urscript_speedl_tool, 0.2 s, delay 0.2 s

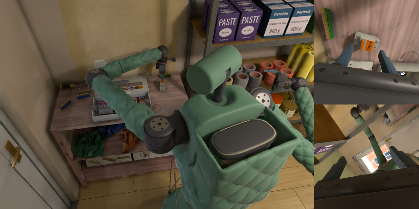R 615 867 1057, -99 -5 13, -10 92 -37, 110. L 18 1029 1319, 0 100 -1, -2 -1 -100, 63. Base. Camera 1139, -2 71 71, 100 2 0

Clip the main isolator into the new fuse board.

speedl(in_tool([0.002, 0.000, -0.002, 0.00, 0.00, 0.00]), a=5) # right
rq_move(0) # right
speedl(in_tool([0.002, -0.007, 0.024, 0.01, -0.01, 0.04]), a=5) # left
rq_move(108) # left
set_base([0.000, 0.000, 0.00])
